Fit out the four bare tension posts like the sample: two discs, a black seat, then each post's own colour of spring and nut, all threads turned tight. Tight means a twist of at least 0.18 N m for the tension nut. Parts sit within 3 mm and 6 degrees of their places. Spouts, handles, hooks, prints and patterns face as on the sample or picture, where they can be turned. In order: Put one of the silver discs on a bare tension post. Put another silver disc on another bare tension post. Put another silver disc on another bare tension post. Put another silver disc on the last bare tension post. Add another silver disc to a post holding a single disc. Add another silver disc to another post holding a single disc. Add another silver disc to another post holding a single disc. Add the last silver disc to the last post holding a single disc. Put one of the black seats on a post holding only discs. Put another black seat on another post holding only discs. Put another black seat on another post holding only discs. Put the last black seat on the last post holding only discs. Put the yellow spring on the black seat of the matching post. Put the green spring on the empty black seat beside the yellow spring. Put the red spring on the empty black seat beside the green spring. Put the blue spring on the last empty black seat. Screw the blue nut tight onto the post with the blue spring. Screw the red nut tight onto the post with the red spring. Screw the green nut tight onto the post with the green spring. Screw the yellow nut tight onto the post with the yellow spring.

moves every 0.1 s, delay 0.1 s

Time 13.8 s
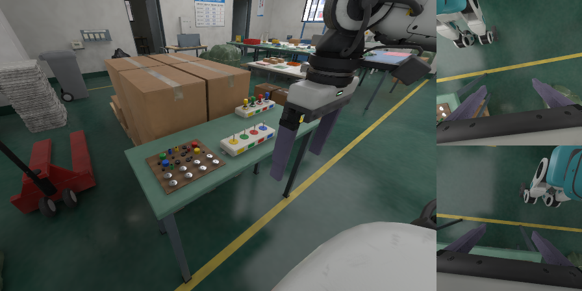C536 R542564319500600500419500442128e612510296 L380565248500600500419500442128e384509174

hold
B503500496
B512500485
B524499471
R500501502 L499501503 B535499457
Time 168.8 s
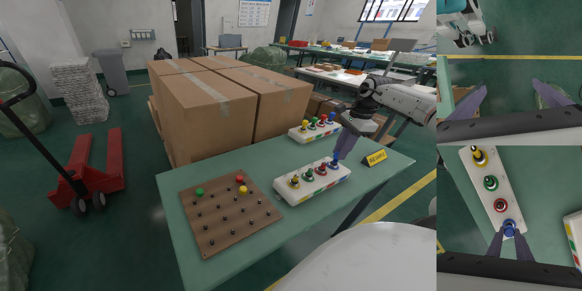C536 R618609382500600500517500599028e613540307 L380565248500600500419500441128e384509174

R500501500500553500500
R500501500500553500500
R500501501500553500500
R500501501500553500500
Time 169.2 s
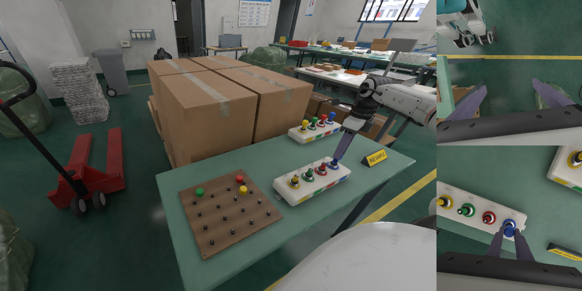C536 R618609382500600500583500555028e613540307 L380565248500600500419500441128e384509174

R500501501500553500500
R500501501501553500500
R500501501501553500500
R501501501500553500500
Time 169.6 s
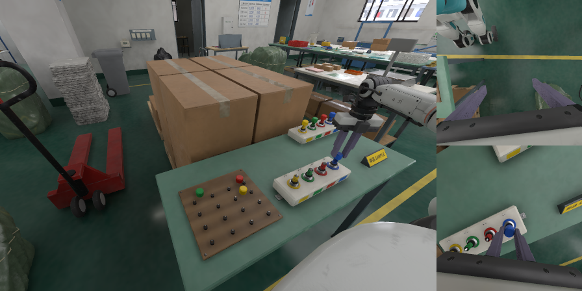C536 R618610382500600500598500478028e613540307 L380565248500600500419500441128e384509174

R501501501500553500500
R501501501500553500500
R501501501500553500500
R501501501500553500500
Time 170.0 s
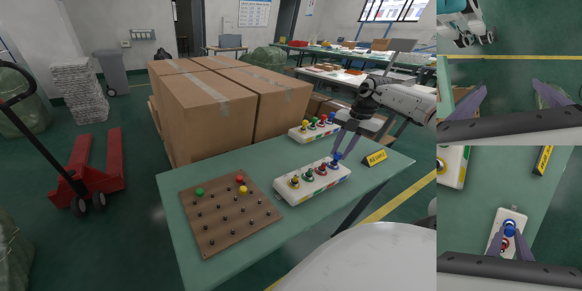C536 R618610382500600500551500414028e613540307 L380565248500600500419500441128e384509174

R501501500500553500500
R501501500500553500500
R501501500500553500500
R501501500500553500500
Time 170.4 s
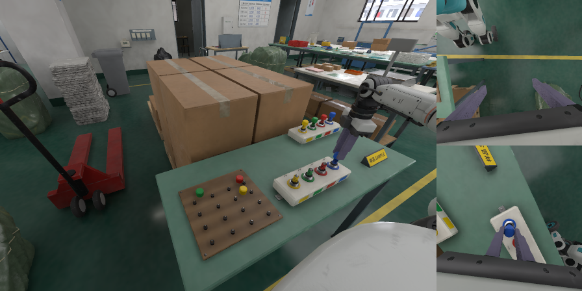C536 R618610382500600500473500404028e613540307 L380565248500600500419500441128e384509174

R501501500500553500510
R501501500500553500507
R501501500500545500500
R500500500500507500500
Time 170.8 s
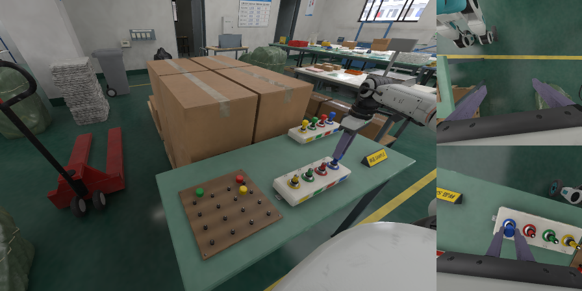C536 R618610382500600500412500453036e613539307 L380565248500600500419500441128e384509174

R499499500500467500500
R499500500500449500500
R500501500500446500500
R500500500500446500500
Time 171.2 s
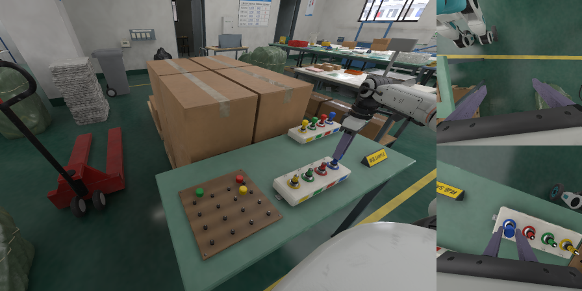C536 R618610382500600500428500430035e613539307 L380565248500600500419500441128e384509174

R500500500500445500500
R500500501500445500500
R500500501500446500500
R500500500501446500500
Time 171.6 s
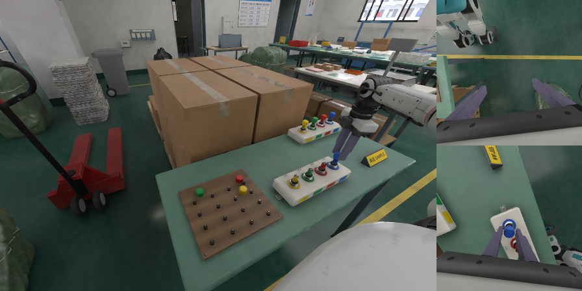C536 R618610382500600500503500400035e612540307 L380565248500600500419500441128e384509174

R500500500501445500500
R500500499500445500500
R500500500500446500500
R500500500500446500500
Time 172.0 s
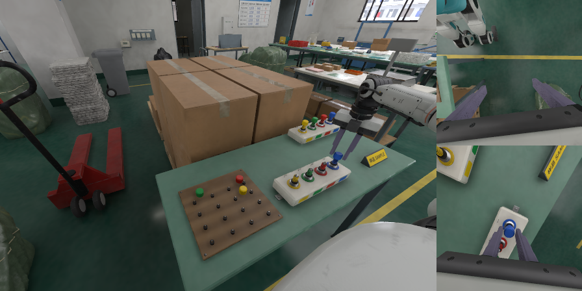C536 R618610382500600500576500435035e613539307 L380565248500600500419500441128e384509174

R500500500501446500500
R500500500501446500500
R500500500500446500500
R500500501500445500500
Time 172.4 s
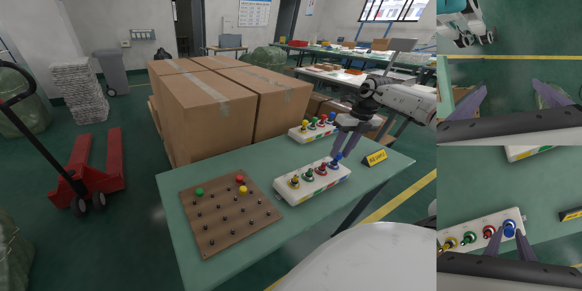C536 R618610382500600500599500512035e613539307 L380565248500600500419500441128e384509174

R500500500500445500500
R500500500500446500500
R500500500500446500500
R500500500500446500500
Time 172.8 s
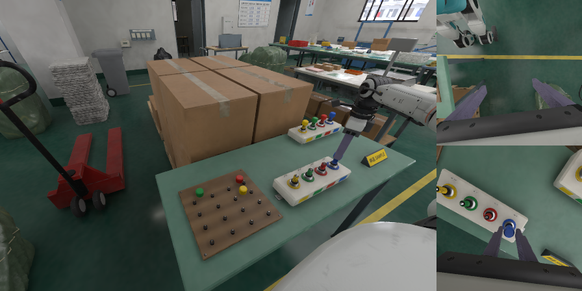C536 R618610382500600500557500582035e613539307 L380565248500600500419500441128e384509174

R500500500500446500500
R500500500500446500500
R500500500500445500500
R500500499500445500500
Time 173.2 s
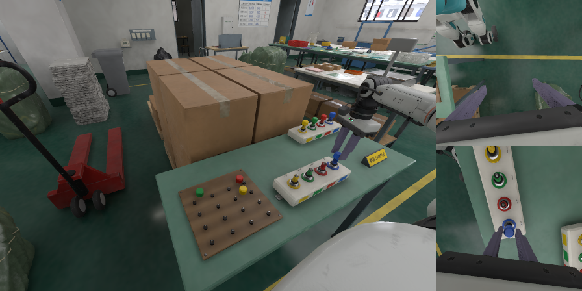C536 R618610382500600500478500598035e612539307 L380565248500600500419500441128e384509174

R500500499500446500488
R500500500500446500500
R500500501500449500500
R500500500500469500500
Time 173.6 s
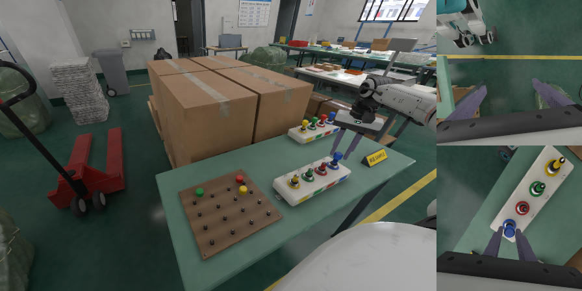C536 R618610382500600500413500550035e613539307 L380565248500600500419500441128e384509174

R500500500500490500500
hold
R500500500500500500493
hold
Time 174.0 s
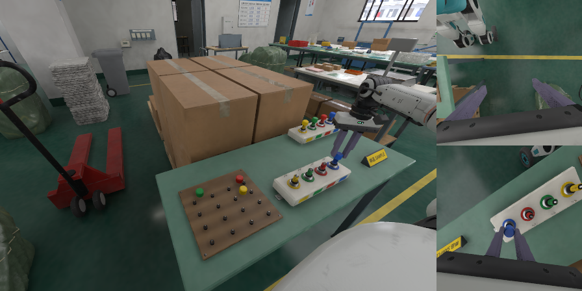C536 R618610382500600500403500524028e612540307 L380565248500600500419500441128e384509174

hold
R500500500500523500500
R500500500500546500500
R500500500500554500500
R500500500500554500500
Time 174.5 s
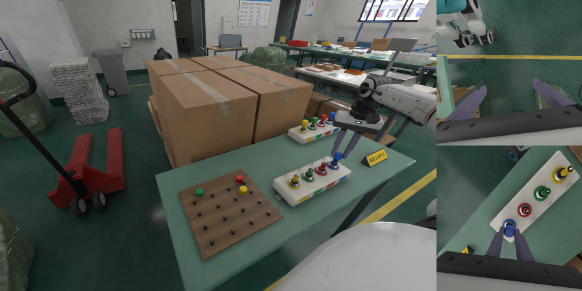C536 R618610382500600500417500555028e612539307 L380565248500600500419500441128e384509174

R500500500500554500500
R500500500500555500500
R500500500500555500500
R500500500500554500500
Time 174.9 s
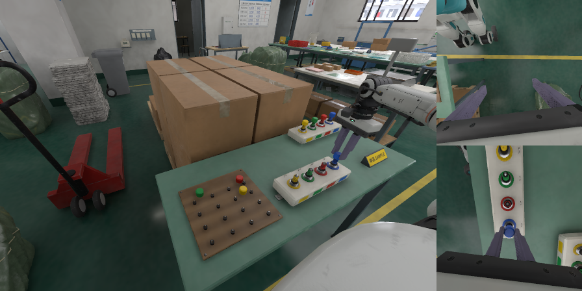C536 R618610382500600500485500599028e613539307 L380565248500600500419500441128e384509174

R500500500500554500500
R500500500500555500500
R500500501500555500500
R500500501500554500500
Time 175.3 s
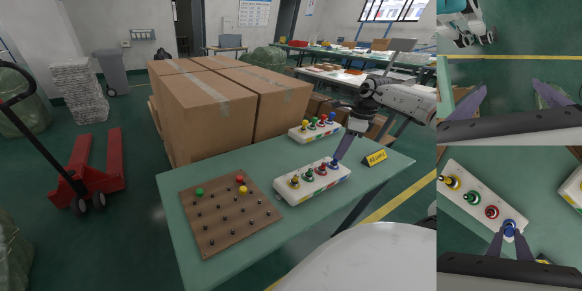C536 R618610382500600500563500578028e613539307 L380565248500600500419500441128e384509174

R500500501500554500500
R500500501500555500500
R500500501500555500500
R500500501501554500500
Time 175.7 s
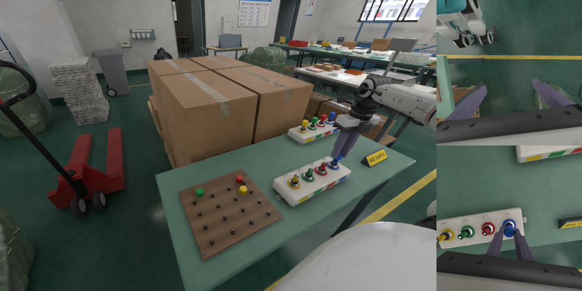C536 R618610382500600500600500506028e613539307 L380565248500600500419500441128e384509174

R501500501501554500500
R501500501500555500500
R501500501500555500500
R501500501501554500500
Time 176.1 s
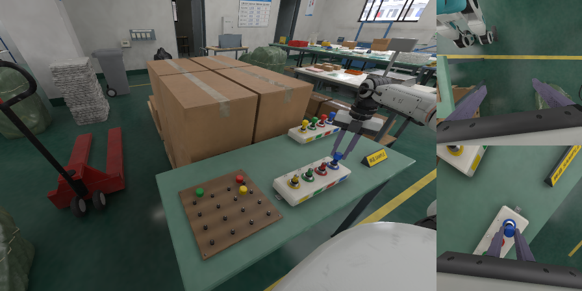C536 R618610382500600499572499430028e613539307 L380565248500600500419500441128e384509174

R501500501501554500500
R501500501500555500500
R501500500500555500500
R501500500500555500500
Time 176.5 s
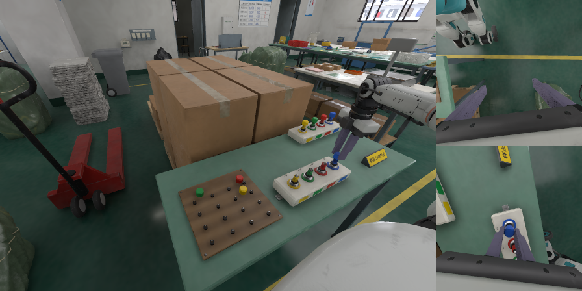C536 R618610382500600500497500400028e613539307 L380565248500600500419500441128e384509174

R501500500500555500500
R501500500500554500510
R501500500500554500507
R501500500500547500500
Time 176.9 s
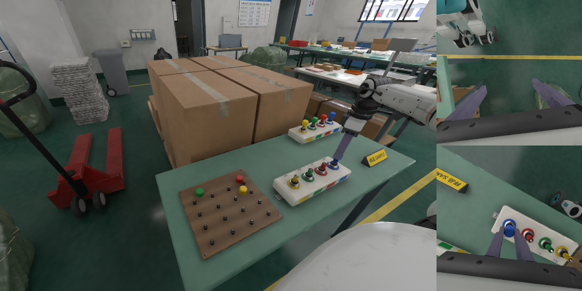C536 R618610382500600500424500435028e613539307 L380565248500600500419500441128e384509174

R501500500500509500500
R500500500500467500500
R499501500500448500500
R499501500500446500500
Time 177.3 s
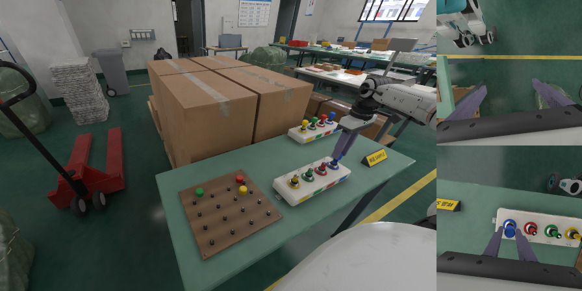C536 R619610382500600500415500447035e613538307 L380565248500600500419500441128e384509174

R500500500500446500500
R500500500500445500500
R500500500500445500500
R500500500500446500500
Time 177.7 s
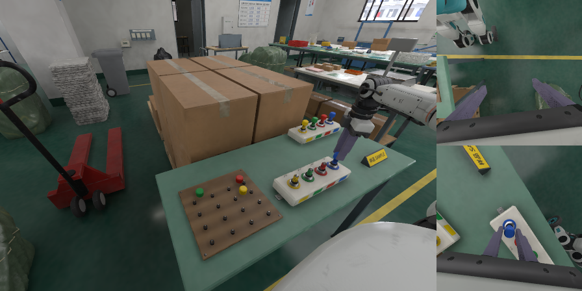C536 R618610382500600500482500402035e613539307 L380565248500600500419500441128e384509174

R500500500501446500500
R500500500501446500500
R500500500500446499500
R500500500500445500500
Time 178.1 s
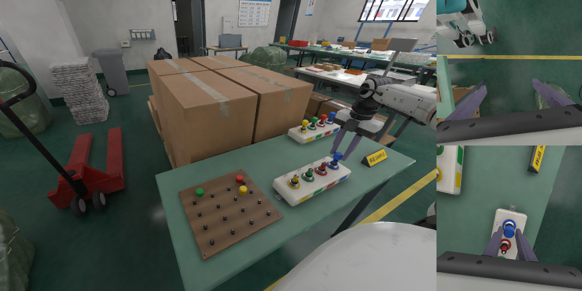C536 R618610382500600500561500420035e613538307 L380565248500600500419500441128e384509174

R500500500500445500500
R500499500500446500500
R500500500500446500500
R500500500500446500500
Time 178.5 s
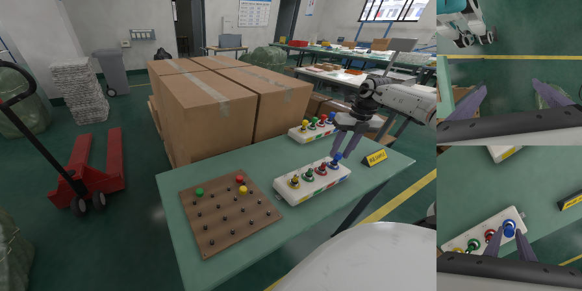C536 R618610382500600500600500492035e613539307 L380565248500600500419500441128e384509174

R500500500500446500500
R500500500500446500500
R500500500500445500500
R500500500500445500500
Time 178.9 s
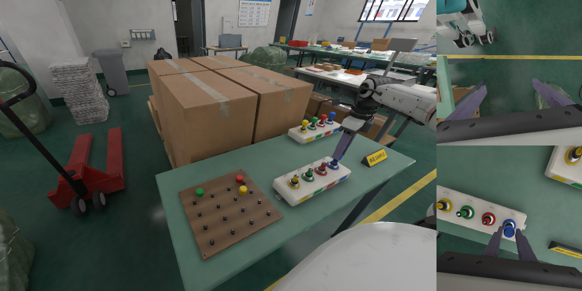C536 R618610382500600500574500568035e613539307 L380565248500600500419500441128e384509174

R500500500500446500500
R500500500500446500500
R500500500500446500500
R500500500500446500488
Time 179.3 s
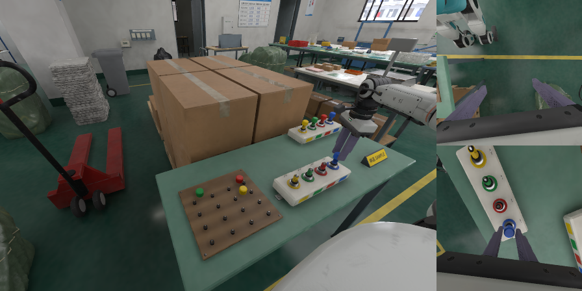C536 R618610382500600500499500600035e613538307 L380565248500600500419500441128e384509174

R500500500500445500500
R500500500500449500500
R500500500500469500500
R500500500500490500500
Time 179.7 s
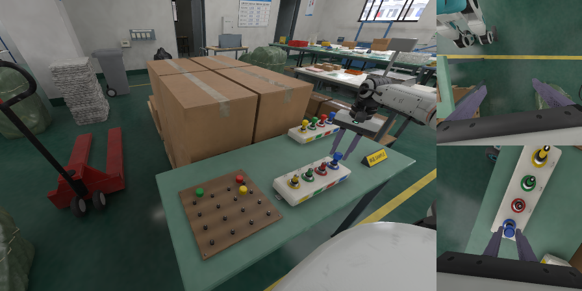C536 R618610382500600500427500568031e613538307 L380565248500600500419500441128e384509174

hold
R500500500500500500500
R500500500500500500492
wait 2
R500500500500523500500
R500500500500546500500
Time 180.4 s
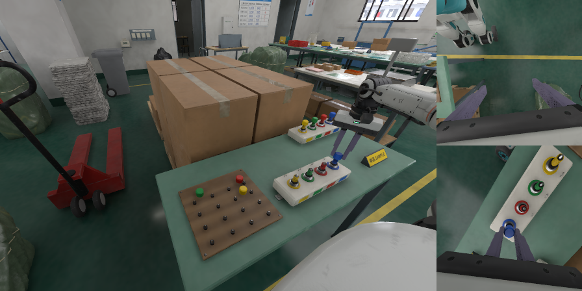C536 R618610382500600500421500561028e613538307 L380565248500600500419500441128e384509174

R500500500500554500500
R500500500500554500500
R500500500500554500500
R500500500500555500500
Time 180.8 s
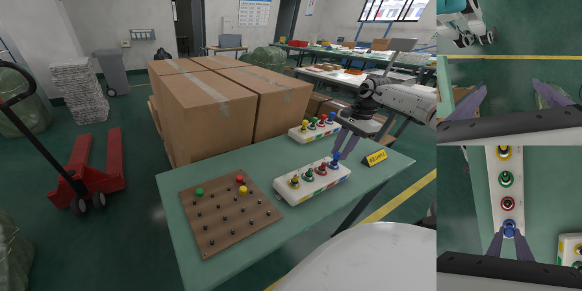C536 R618610382500600500485500599028e613538307 L380565248500600500419500441128e384509174

R500500500500555501500
R500500500500554501500
R500500500500554500500
R500500501500554500500
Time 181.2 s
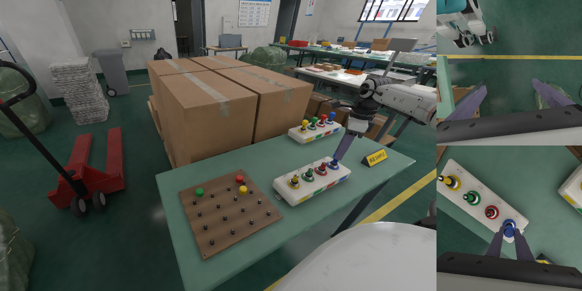C536 R618610382500600500563500578028e613538307 L380565248500600500419500441128e384509174

R500500501500554500500
R500500501500555500500
R500500501500555500500
R501500501500554500500
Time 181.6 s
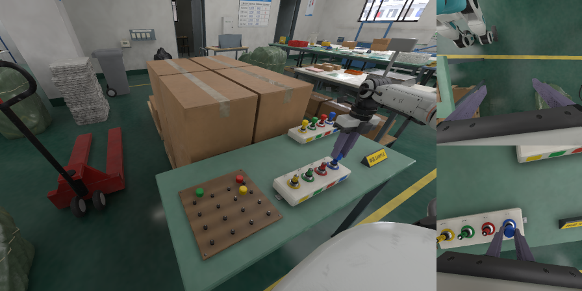C536 R618610382500600500600500506028e613538307 L380565248500600500419500441128e384509174

R501500501500554500500
R501500501500555500500
R501500501500555500500
R501500501500554500500
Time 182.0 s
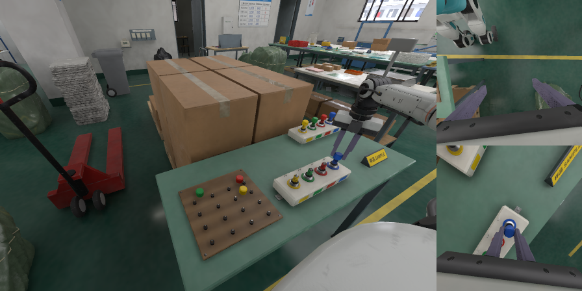C536 R618610382500600499572500430028e612539307 L380565248500600500419500441128e384509174

R501500501500554499500
R501500500500555499500
R501500500500555499500
R501500500500554500500
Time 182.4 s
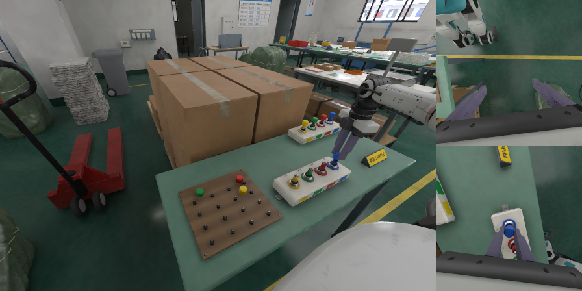C536 R618610382500600500497500400028e613538307 L380565248500600500419500441128e384509174

R501500500500554500500
R501500500500555500510
R501500500500555500507
R501500500500547500500
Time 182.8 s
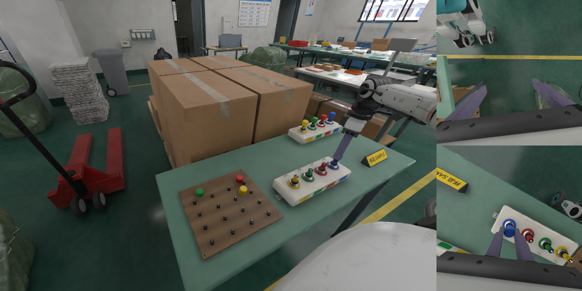C536 R618610382500600500424500435028e613538307 L380565248500600500419500441128e384509174

R501500500500508500500
R500500500500467500500
R499500500499449500500
R499500500500445500500
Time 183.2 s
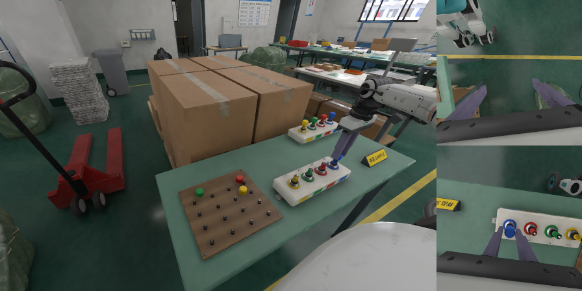C536 R619610382500600500415500447035e613537307 L380565248500600500419500441128e384509174

R500501500500445500500
R500500500500446499500
R500500500500446500500
R500500500500445500500
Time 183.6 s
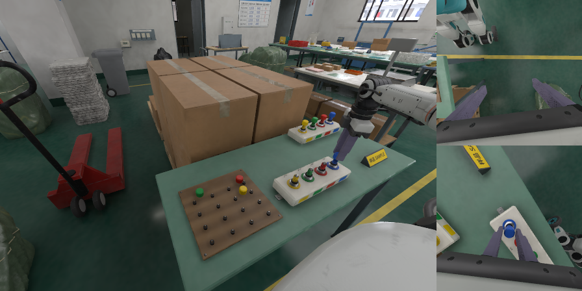C536 R618610382500600500482500402035e612538307 L380565248500600500419500441128e384509174

R500500500501445500500
R500500500501446500500
R500499500500446500500
R500500500500446500500
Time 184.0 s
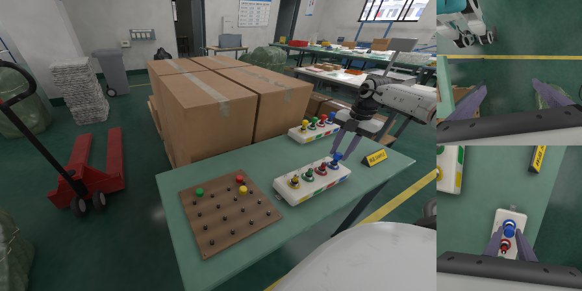C536 R618610382500600500561500421035e613537307 L380565248500600500419500441128e384509174

R500501500500446500500
R500500500500445500500
R500500500500445500500
R500500500501446500500
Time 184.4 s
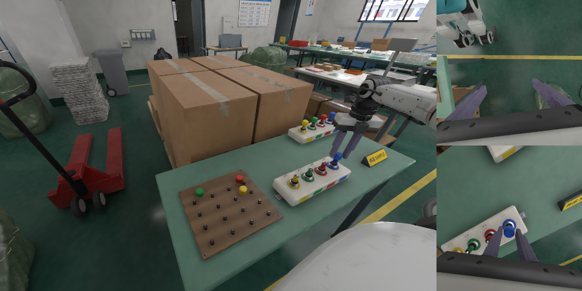C536 R618610382500600500600500492035e612538307 L380565248500600500419500441128e384509174

R500500500500446500500
R500499500500446500500
R500500500500446500500
R501500500500446500500
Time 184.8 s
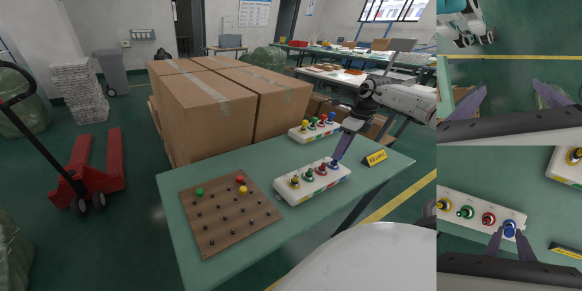C536 R618610382500600500573500568035e612538307 L380565248500600500419500441128e384509174

R500500500500445500500
R500500500500445500500
R500500500500446500500
R500500500500446500488
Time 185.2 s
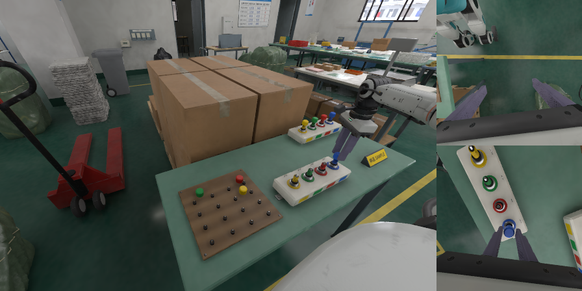C536 R618610382500600500498500600035e612538307 L380565248500600500419500441128e384509174

R500500500500446500500
R500500500500449500500
R500500500500469500500
R500500500500490500500
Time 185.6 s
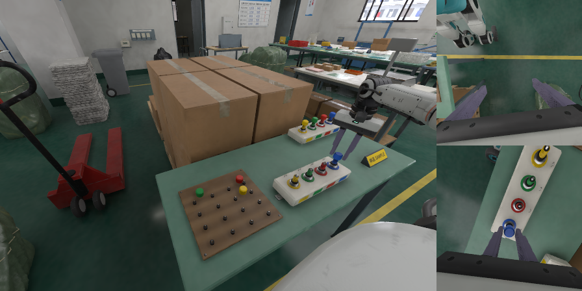C536 R618610382500600500427500568028e612538307 L380565248500600500419500441128e384509174

hold
R500500500500500500493
hold
R500500499500500500504
hold
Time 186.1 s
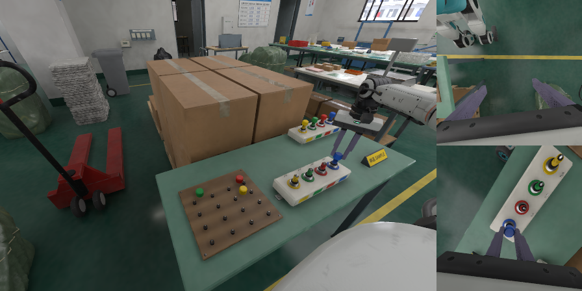C536 R618610382500600500421500561028e612538307 L380565248500600500419500441128e384509174

hold
R500500500500523500500
R500500500500546500500
R500500500500554500500
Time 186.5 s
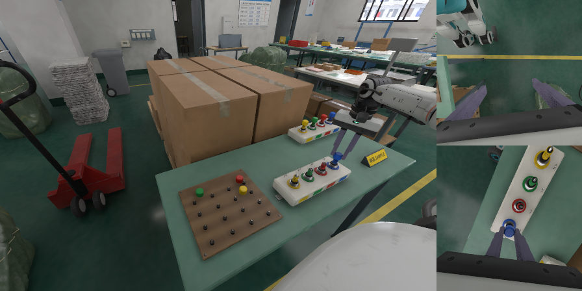C536 R618610382500600500438500578028e612538307 L380565248500600500419500441128e384509174

R500500500500554500500
R500500500500554500500
R500500500500555500500
R500500500500555500500
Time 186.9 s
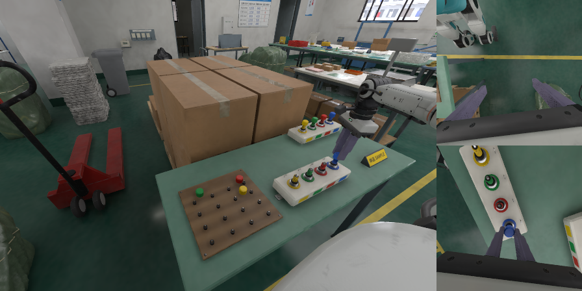C536 R618610382500600500515500599028e613537307 L380565248500600500419500441128e384509174

R500500500500554500500
R500500501500554500500
R500500501500555500500
R500500501500555500500
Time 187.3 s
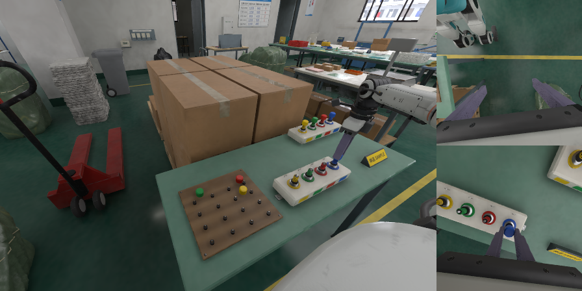C536 R618610382500600500583500555028e613537307 L380565248500600500419500441128e384509174

R500500501500554500500
R500500501501554500500
R501500501501555500500
R501500501500555500500
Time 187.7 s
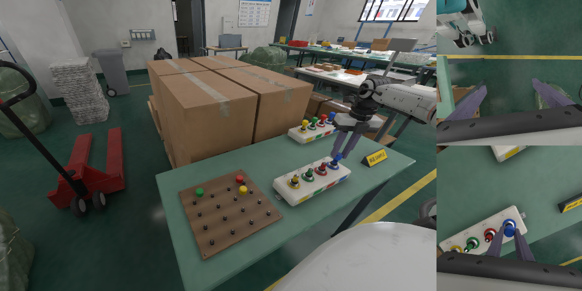C536 R618610382500600500597500475028e613537307 L380565248500600500419500441128e384509174

R501500501500555500500
R501500501500554500500
R501500501500554500500
R501500501500555500500
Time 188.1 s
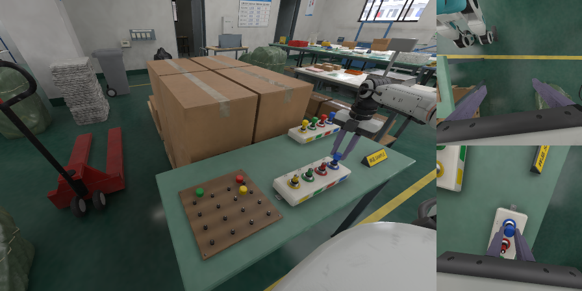C536 R618610382500600499547500412028e612537307 L380565248500600500419500441128e384509174

R501500501500555500500
R502500500500555499500
R502500500500554499500
R502500500500554500500
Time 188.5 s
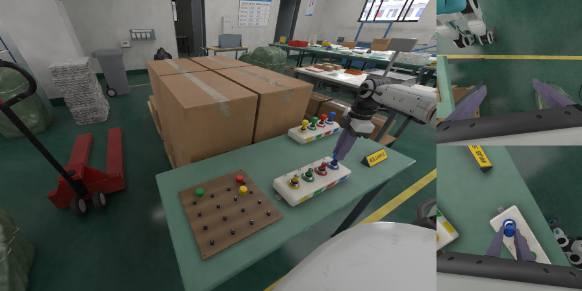C536 R618610382500600500466500406028e612537307 L380565248500600500419500441128e384509174

R501500500500555500510
R501500500500555500507
R501500500499547500500
R501500499499508500500
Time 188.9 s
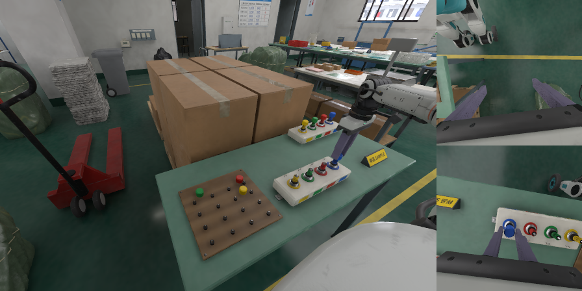C536 R618610382500600500408500461037e613536307 L380565248500600500419500441128e384509174

R500501499500467500500
R500500500500449500500
R500500500500446500500
R499501500500445500500
